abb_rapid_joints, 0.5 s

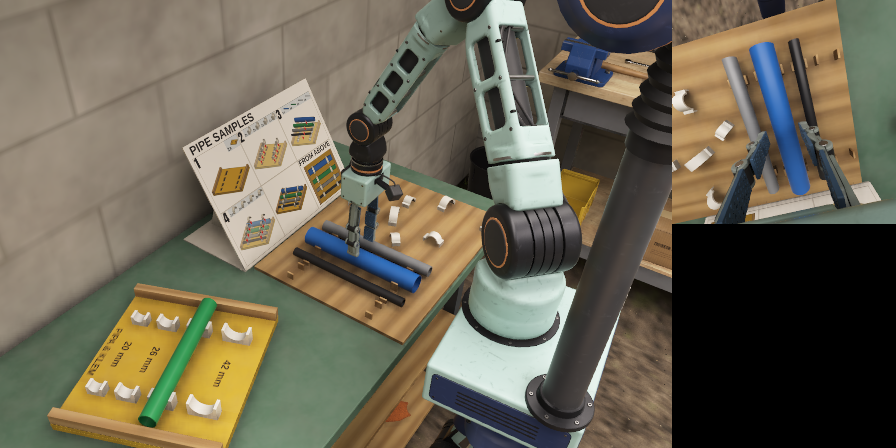R joints 47 36 20 119 -25 29 -3, 394 -207 85, 0 0 -100, 8 100 0, 52. Torso joints 431. Base. Camera -70 749 943, 38 -69 -61, -87 -50 2
MoveAbsJ [47.1,36.2,20.5,119.1,-25.2,28.6,-3.4], vmax, fine, tool0;
g_MoveTo 51.6;
Set_torso [430.6];
Set_base [0.0,0.0,0.0];

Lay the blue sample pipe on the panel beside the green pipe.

MoveAbsJ [45.0,39.3,18.0,118.8,-26.8,25.4,-1.8], vmax, fine, tool0;
